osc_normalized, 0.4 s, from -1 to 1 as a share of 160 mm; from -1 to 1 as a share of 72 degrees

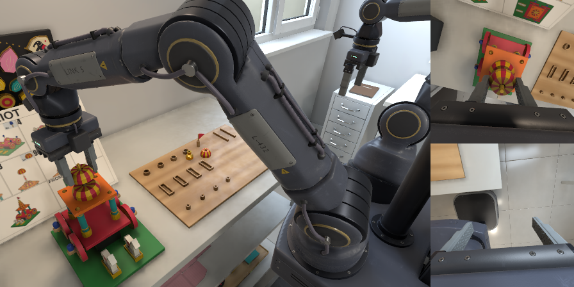R 251 -319 263, 0 0 -100, 0 -100 0, 110. L 494 459 207, 0 0 -100, 20 -98 0, 47. Base. Camera -23 580 600, 57 -59 -57, -71 -71 3

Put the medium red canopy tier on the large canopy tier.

[0.000, 0.000, 0.000, 0.000, 0.000, 0.000, -1.00, -0.002, 0.002, -0.118, 0.000, 0.000, 0.000, 0.32, 0.000, 0.000, 0.000]
